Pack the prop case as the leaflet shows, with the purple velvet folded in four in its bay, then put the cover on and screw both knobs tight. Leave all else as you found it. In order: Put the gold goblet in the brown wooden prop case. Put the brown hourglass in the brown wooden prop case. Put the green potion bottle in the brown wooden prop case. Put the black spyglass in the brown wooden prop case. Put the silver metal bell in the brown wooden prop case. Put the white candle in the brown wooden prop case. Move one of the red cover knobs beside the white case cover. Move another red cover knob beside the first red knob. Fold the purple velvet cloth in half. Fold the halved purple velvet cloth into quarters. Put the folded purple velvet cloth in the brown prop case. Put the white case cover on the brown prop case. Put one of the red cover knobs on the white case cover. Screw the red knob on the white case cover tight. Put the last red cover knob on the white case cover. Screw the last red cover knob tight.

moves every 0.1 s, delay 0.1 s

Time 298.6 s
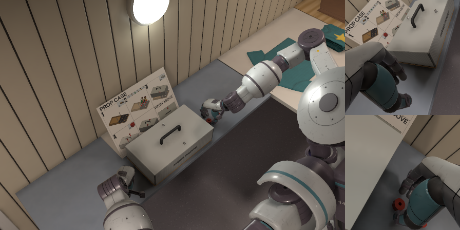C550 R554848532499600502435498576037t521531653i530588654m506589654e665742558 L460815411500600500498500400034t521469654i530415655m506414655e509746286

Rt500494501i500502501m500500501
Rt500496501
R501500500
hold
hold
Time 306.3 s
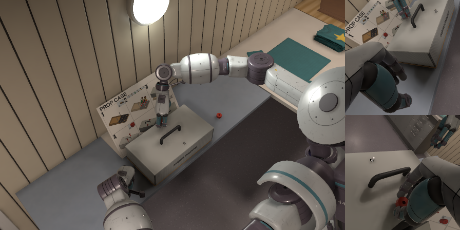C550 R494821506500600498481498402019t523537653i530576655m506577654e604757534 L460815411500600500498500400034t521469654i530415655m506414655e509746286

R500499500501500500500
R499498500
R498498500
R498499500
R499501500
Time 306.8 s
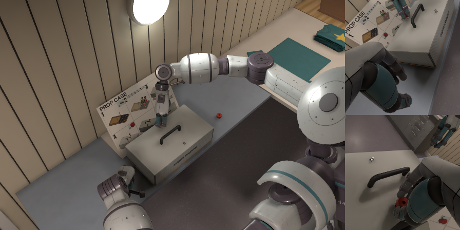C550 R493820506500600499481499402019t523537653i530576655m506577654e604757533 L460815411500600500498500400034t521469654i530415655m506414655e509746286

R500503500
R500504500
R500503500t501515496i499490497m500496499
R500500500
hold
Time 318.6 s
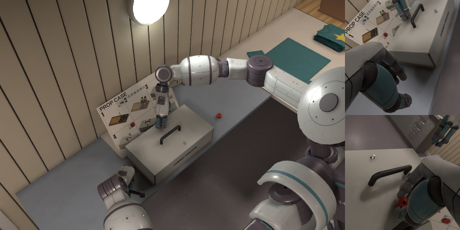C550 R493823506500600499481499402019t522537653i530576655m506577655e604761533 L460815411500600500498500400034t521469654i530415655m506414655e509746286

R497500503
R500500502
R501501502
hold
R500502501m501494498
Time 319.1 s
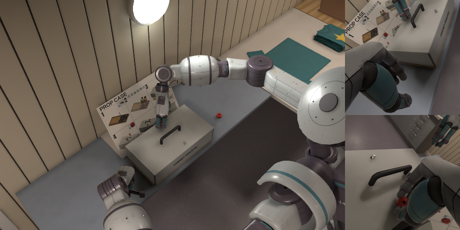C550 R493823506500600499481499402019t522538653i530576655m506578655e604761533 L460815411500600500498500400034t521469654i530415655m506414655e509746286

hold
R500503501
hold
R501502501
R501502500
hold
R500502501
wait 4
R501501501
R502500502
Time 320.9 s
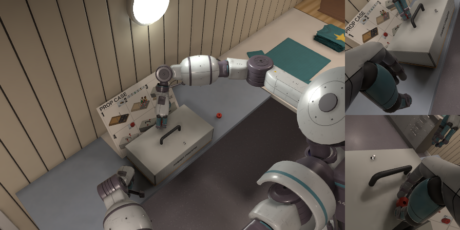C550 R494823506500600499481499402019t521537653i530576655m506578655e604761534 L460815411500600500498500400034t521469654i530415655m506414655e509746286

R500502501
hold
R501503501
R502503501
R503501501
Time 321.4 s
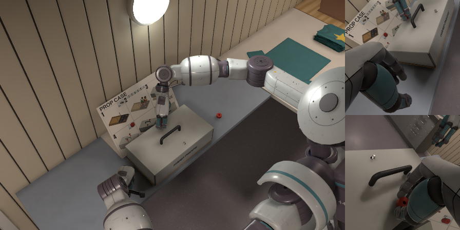C550 R493823506500600499481499402019t521537653i530576655m506578655e604761533 L460815411500600500498500400034t521469654i530415655m506414655e509746286

Rt504514496
R501501500
R500501500
R500502500
hold
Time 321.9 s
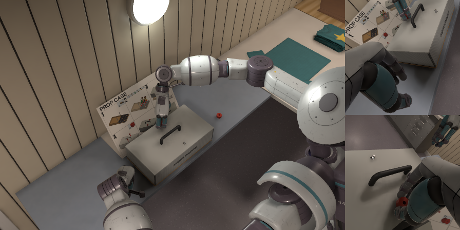C550 R493823506500600499481499402019t522537653i530576655m506578655e604761533 L460815411500600500498500400034t521469654i530415655m506414655e509746286

R501502501
R503501500
R501501499
hold
hold
R500502500
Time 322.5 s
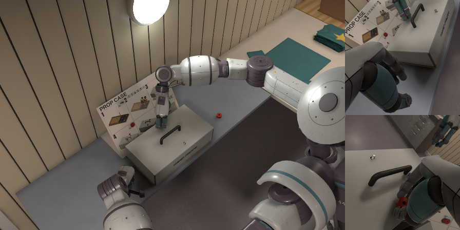C550 R493823506500600499481499402019t522537653i530576655m506577655e604761533 L460815411500600500498500400034t521469654i530415655m506414655e509746286

hold
R501502499
R502501499
R501500500
R500501500
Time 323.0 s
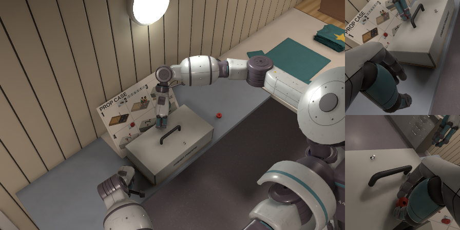C550 R493823506500600499481499402019t522537653i530575655m506577655e604761533 L460815411500600500498500400034t521469654i530415655m506414655e509746286

hold
R500502500
hold
R501501499
R502501498
R501501498
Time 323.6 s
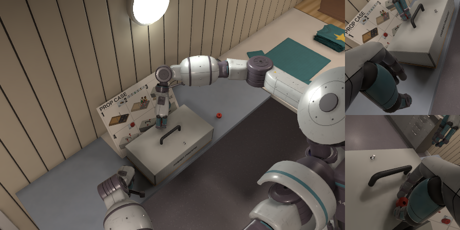C550 R493823506500600499481499402019t522537653i530575655m506577655e604761533 L460815411500600500498500400034t521469654i530415655m506414655e509746286

R500501500
hold
R500501500
hold
hold
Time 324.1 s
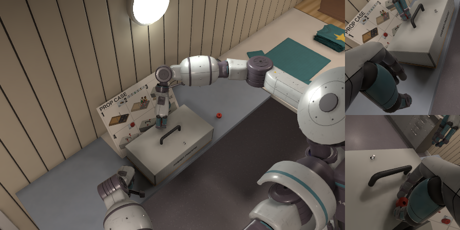C550 R493823506500600499481499402019t522536653i530575655m506577655e604761533 L460815411500600500498500400034t521469654i530415655m506414655e509746286

R500500498
R501500497
R501500497
R501499496
R500499498
R499499499
R499500499
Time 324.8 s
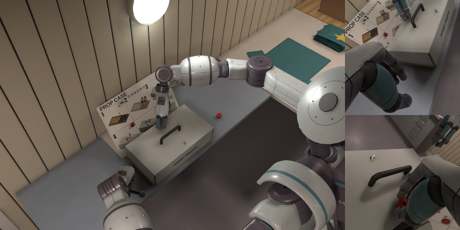C550 R493823505500600499481499402019t522536653i530575654m506576654e604761533 L460815411500600500498500400034t521469654i530415655m506414655e509746286

R500501499
R500502499
Ri499493498m500496498
R500501498
R500500497
hold
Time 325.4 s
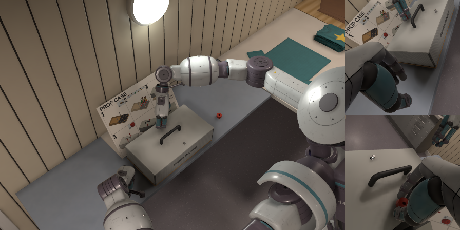C550 R493823505500600499481499402019t522536653i529575654m506576654e604762533 L460815411500600500498500400034t521469654i530415655m506414655e509746286

R499500497
hold
hold
R500500499500500500500
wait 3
R500500500
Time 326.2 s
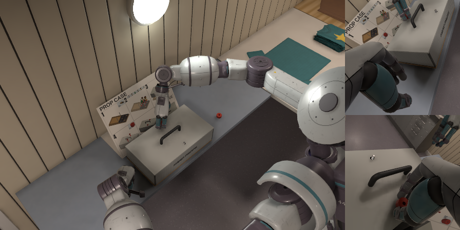C550 R493823506500600499481499402019t522536653i529575655m506576654e604762533 L460815411500600500498500400034t521469654i530415655m506414655e509746286

hold
hold
hold
R500500500t501516496m500497499
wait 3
R500500499500501500500
R500500497499509500500t502522493i500487495m501494497
R499500496499520500500t502524492i500486495m501493497
R499500496500532500500t503525492e531495521
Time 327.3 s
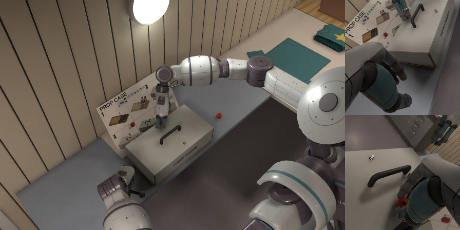C550 R493823506500600499476499403019t522536653i529575655m506577654e606762534 L460815411500600500498500400034t521469654i530415655m506414655e509746286

R500499496500541500500e537481525
R500499496499541501500e534473522
R500500496499536501500e526472515
R500500496499533501500e519470510
R500500496499530501500e510467505
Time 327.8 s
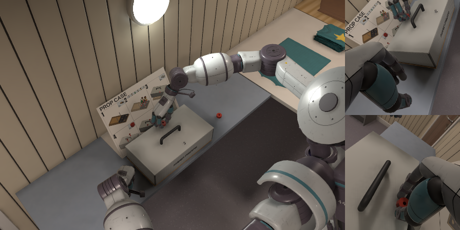C550 R493823505501600499421500439019t521536653i530574654m506577654e620752544 L460815411500600500498500400034t521469654i530415655m506414655e509746286

R501500497499528501500
R501500497500527501500
R500500496500527500500e500486499
R500500496500529500500e498498499
R500500497500530500500t507524493m500491497e494498497
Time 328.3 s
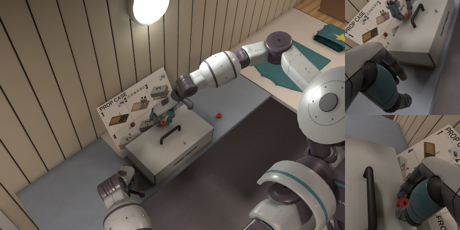C550 R492823505500600499401500487019t519537653i530574654m506578654e622737545 L460815411500600500498500400034t521469654i530415655m506414655e509746286

R500500497500531500500
R500500497500536499500e484495491
R500500497501541499500
R499500497501544499500e469499482
R499500497501547499500e462499476
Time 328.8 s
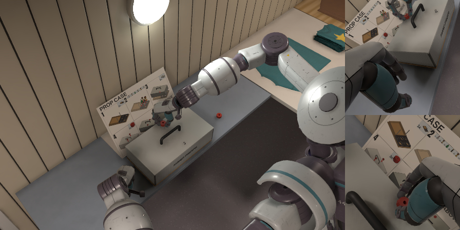C550 R492823505500600498413501549018t521539653i530576655m505579655e616736542 L460815411500600500498500400034t521469654i530415655m506414655e509746286

R499499498501548499500
R499499498501549499500e459504470
R499499498500549498500
R500499498500546498500t505521493i499484495e461511468
R500499498501530498500
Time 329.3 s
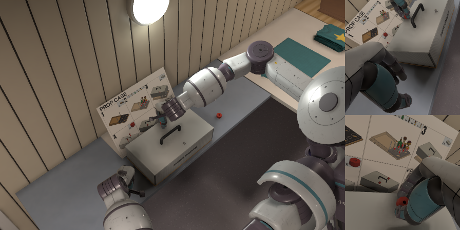C550 R492823505498600498483502599018t522539653i530577655m505579655e598739528 L460815411500600500498500400034t521469654i530415655m506414655e509746286

R500499497501512499500
Rt503520494
hold
R500499499500500500500
hold
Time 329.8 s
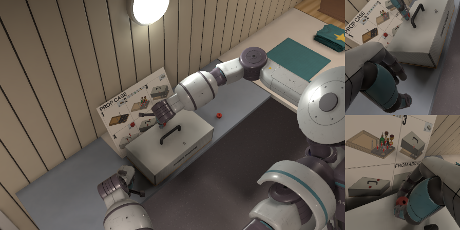C550 R492823505499600499510501599018t524539653i530577655m506578655e592741523 L460815411500600500498500400034t521469654i530415655m506414655e509746286

Rt501519494i499485495
hold
R500500500500500500500
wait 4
R500500500
hold
hold
Rt500520493m501492497
R500500499t500512496i500491497m501495498
R500499498500501499500t500502500i500498500m500499500
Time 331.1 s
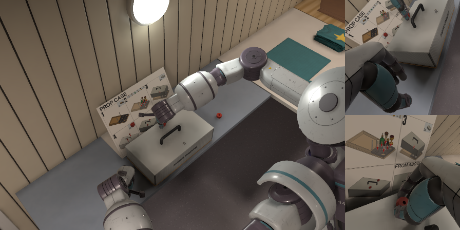C550 R492823506499600499510501599019t523538653i529577655m506578655e592741523 L460815411500600500498500400034t521469654i530415655m506414655e509746286

R500499496499500499500t501500500i500501500m500501500
R500499496499495500500t500499500
R501500497500484500500i500500499m500500499
R501500498500468500500t500498500i500499499m500500499e523490520
R501500498500455501500t500496500i500502499m500503499e533486527
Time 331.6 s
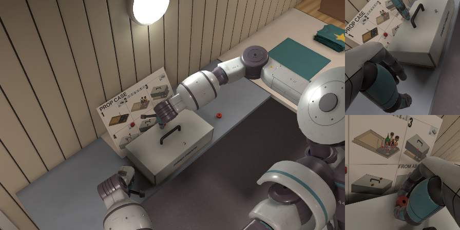C550 R492823505500600499494501600024t523537653i529581655m505580655e593741525 L460815411500600500498500400034t521469654i530415655m506414655e509746286

R501500498499450501500t499496500i500504499m500504499
R502500498499449501500m500504500e542494530
R502501498499450501500t499498500
R502500499499452502500t499499500i500500501e538502524
R502500500498457502500i500499500m500499500e531499518
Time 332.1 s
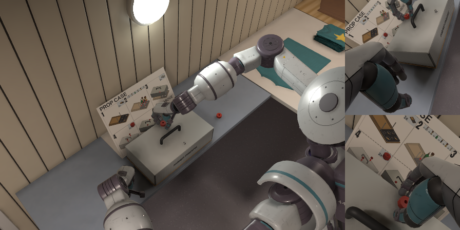C550 R492823504501600500418501557032t522532653i529585654m505585654e611736538 L460815411500600500498500400034t521469654i530415655m506414655e509746286

R502500501498462501500t499500500e522492511
R501499501499466501500
R500499501499469501500
R500501501498472501500
R500500501498473501500e507516505
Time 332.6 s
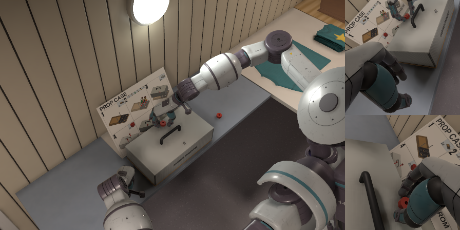C550 R493823504500600500400500495031t522532653i529584654m505584654e621735544 L460815411500600500498500400034t521469654i530415655m506414655e509746286

R501500501499473501500
R500500501499472501500e502543503
R500500501499472500500e500557500
R500501501500471500500e494561494
R499501501500466500500e484561485
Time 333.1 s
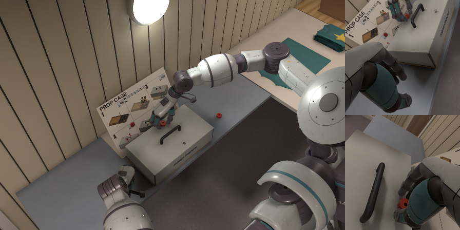C550 R493822504499600499416499446031t522532653i529584654m505584654e623752546 L460815411500600500498500400034t521469654i530415655m506414655e509746286

R500501501500462500500e474552478
R500501501500458499500
R500501501500455499500
R499500500500465499500
R499501499500483499500
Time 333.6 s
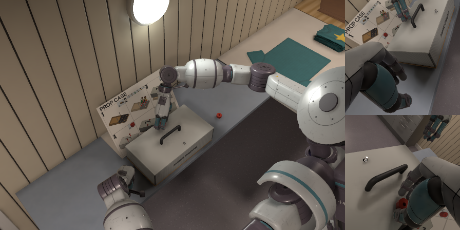C550 R493823505499600498474498404032t522532653i529584654m505584654e609772535 L460815411500600500498500400034t521469654i530415655m506414655e509746286

R500500500501496499500
hold
Rt499502500
hold
Rt500501500i500499500m500498500
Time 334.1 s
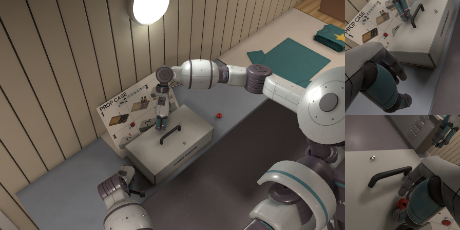C550 R494823505499600498481498402032t521531653i529584654m505584654e604772531 L460815411500600500498500400034t521469654i530415655m506414655e509746286

R500500500500501500500i500496500m500495500
R500500500500503500500
R500500500500509500500i500496500m500495500
R500500499500517500500i500496500m500495500
R500500499500530500500i500496500e529502519
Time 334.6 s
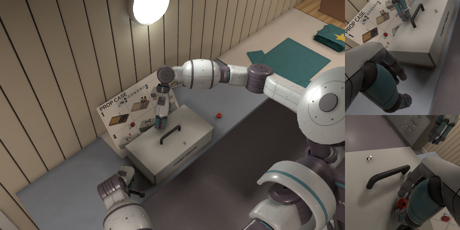C550 R493823505500600499472499404027t521531654i529579654m505578654e606772533 L460815411500600500498500400034t521469654i530415655m506414655e509746286

R500500499500540500500t501503499i500501500m501500500
R501499498499541501500t501509498i500498499m501500499e537495523
R501500498499538501500t502516496i500494498m500497498
R500500499499536501500t502522494i500488496m500492497
R499500498499535501500i500489496m500490496e518495510
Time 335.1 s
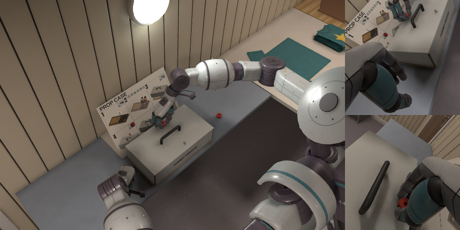C550 R493823505501600499417500444019t521536652i529575653m506578654e621770543 L460815411500600500498500400034t521469654i530415655m506414655e509746286

R499500498499535501500t502520495m501489496e513511504
R499499498500536501500i500490497e507514500
R500499499500536500500t502520494
R500500498500536500500
R499500498501540500500m500488495
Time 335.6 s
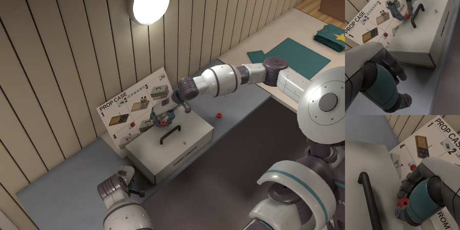C550 R492823504500600498400500506018t522538653i530574653m506578655e626772545 L460815411500600500498500400034t521469654i530415655m506414655e509746286

R499500498501544500500e478503489
R499500499501547499500
R500500499501548499500e463503478
R500499499501549499500
R500499499500549498500t501517495i499489496e457504469
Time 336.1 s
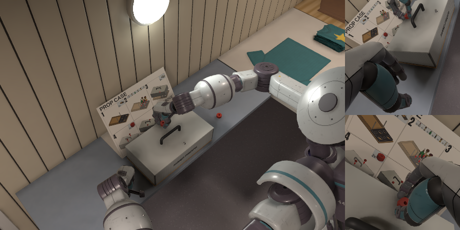C550 R491823505499600498438501578017t522539652i530575654m505578655e615775538 L460815411500600500498500400034t521469654i530415655m506414655e509747286

R500500498500549498500e455487470
R501500498501549498500e455465473
R501499497501535498500e467467480
R501499497501515498500
R502499497t499517495i500488496
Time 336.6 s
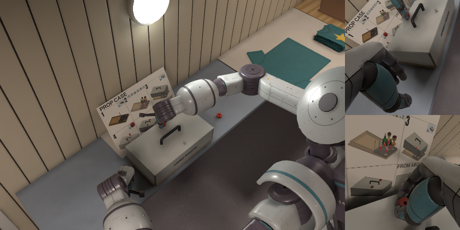C550 R491823506498600498509502600017t523539652i530575654m505578655e595767525 L460815411500600500498500400034t521469654i530415655m506414655e509746286

R502499497500501499500
hold
R500499499500500500500
hold
hold
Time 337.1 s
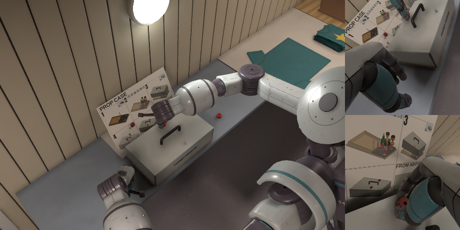C550 R491823506499600499510501599017t523538653i530574653m505578654e594766524 L460815411500600500498500400034t521469654i530415655m506414655e509746286

hold
Rt498518494i499489496
R500500500
hold
hold
hold
R500500500
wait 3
R501499498500501500500t498513496i500493497m501492497e499496500
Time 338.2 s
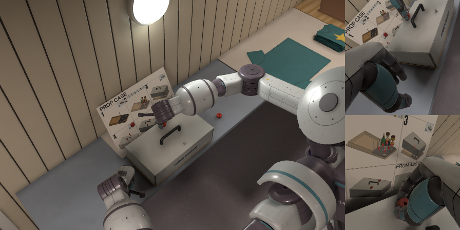C550 R491823506499600499510501599017t522538653i530574653m505577654e594766524 L460815411500600500498500400034t521469654i530415655m506414655e509746286

R502499497500501499500t499504499i500498499m500498499e498491500
R502499497500496499500t500499500i500501500m500501500e500485503
R502499497500488499500e508487509
R502500497500473500500t499498500
R502500497499458501500i500499500m500500499e533489529
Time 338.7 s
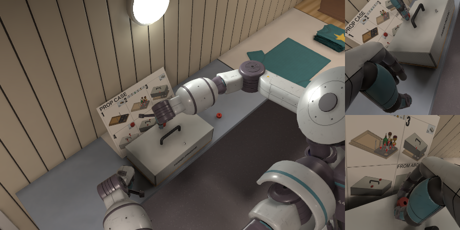C550 R491823505500600499503501600021t523537653i530577654m505579655e595761525 L460815411500600500498500400034t521469654i530415655m506414655e509746286

R502500497499451501500t500496500i500501499m500502499e541496532
R503500498499450501500t500497500m500503499
R502501498499449501500m500503500e543500528
R502500498499450501500
R502499499499454501500e535499519
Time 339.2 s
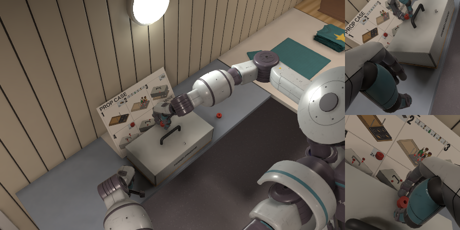C550 R492823504501600499427501568027t522533653i530579653m505582654e614758540 L460815411500600500498500400034t521469654i530415655m506414655e509746286

R502499500499457502500m500499500
R502499501498461502500e521498510
R502500502498465501500i500501500m500501500
R500499501498467501500i500501501
R500500501499467501500
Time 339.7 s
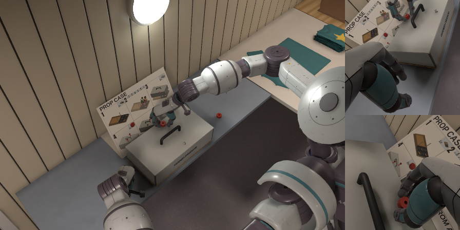C550 R493823504500600500400500498027t522533653i530579653m505583654e625757546 L460815411500600500498500400034t521469654i530415655m506414655e509746286

R500499501499467501500i500501501
R501500501499468500500t499499500i500502500m501500500
R500500501499467500500i500503500e488527490
R500500501499463500500
R500501501500460500500
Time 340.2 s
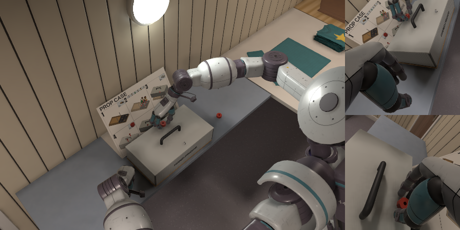C550 R493823504499600499419499442030t522533653i530582654m505584654e623766544 L460815411500600500498500400034t521469654i530415655m506414655e509746286

R499499502500457500500
R500501501500455499500
R499500500500467499500
R499499499500485499500
hold
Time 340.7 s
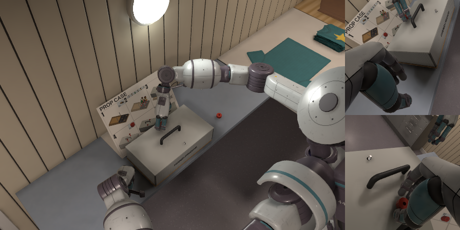C550 R493823505499600498478498402031t521532653i530583654m506584654e606771532 L460815411500600500498500400034t521469654i530415655m506414655e509746286

Rt500501500
Rt500501501i500500501
hold
Rt500501500m500498500
R500500500500501500500i500496500m500495500
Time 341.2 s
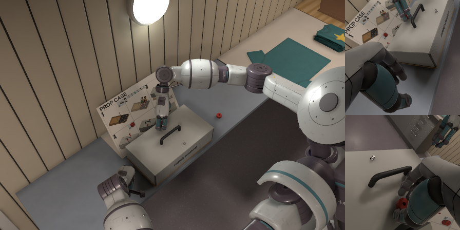C550 R493823505500600498481498402031t521532654i530584655m506584654e604771531 L460815411500600500498500400034t521469654i530415655m506414655e509746286

R500500500500504500500i500494499
R500500500500509500500i500494500m500495500
R500500499500518500500i500495500m500495500e519500513
R500500499500531500500t500505499i500498499m500500499
R500499499500540500500t501513498i499495498m500499499e538487526
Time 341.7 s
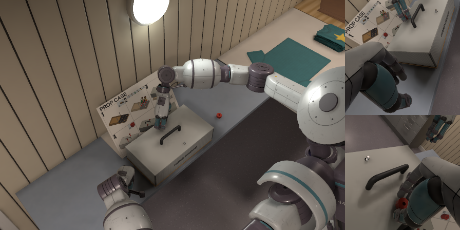C550 R493823505500600499467499406025t521532653i530577655m506577654e608771534 L460815411500600500498500400034t521469654i530415655m506414655e509746286

R501500499499540501500t502521495i499490496m500497498e536465527
R500499498499537501500t503521494i499489496m500494498e527451521
R500499498499535501500t503521494i500487496m501491497
R500499498499531501500i500486496e512467508
R500499498500529501500m501491497
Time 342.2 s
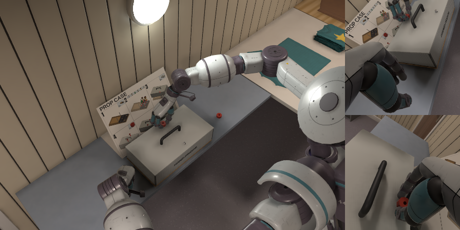C550 R493823504501600499414500449019t521537653i530575654m505578654e622754545 L460815411500600500498500400034t521469654i530415655m506414655e509746286

R500500498500528501500e500464500
R500500499500528501500
R500500499500528500500
R499500499500529500500e492488495
R500500499500531499500
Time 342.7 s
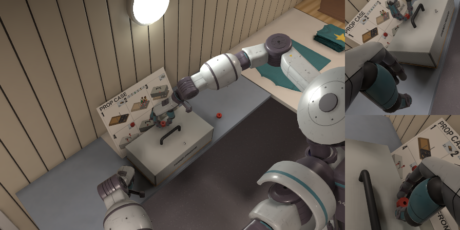C550 R492823504500600498400500500019t520537653i530574654m506578654e623740545 L460815411500600500498500400034t521469654i530415655m506414655e509746286

R499500498501536499500
R499500499501540499500e476499487
R499500499501544499500e468497481
R499500499501547499500
R498500499501549499500e459501472
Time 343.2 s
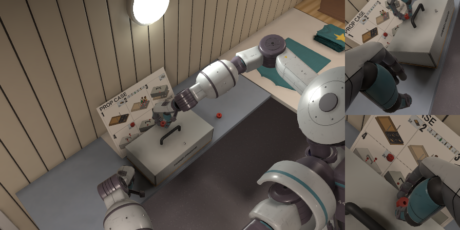C550 R492823505499600497423501563018t521537653i530574654m506578654e613738540 L460815411500600500498500400034t521469654i530415655m506414655e509746286

R498500499501549498500
R498499499501549498500e458509467
R498499499501546498500
R499499498501529498500
R499499498t505520494
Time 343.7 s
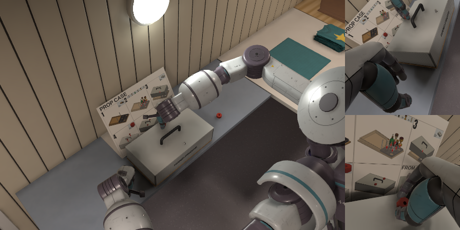C550 R491823505499600498501502600018t520537653i530574654m506578654e594742525 L460815411500600500498500400034t521469654i530415655m506414655e509746286

R499499498501502499500
hold
R499499498500500500500
hold
R500500500500500500500
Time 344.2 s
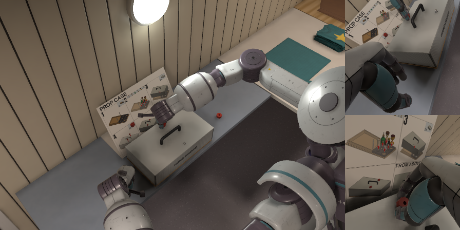C550 R491823505500600499510501599018t521537653i530574654m506578654e591744523 L460815411500600500498500400034t521469654i530415655m506414655e509746286

hold
R499500499
hold
Rt503518495i499489496m500492497
R499499498t501507498i500495498m500497499
R498499498499501500500t500499500i500501500m500501500
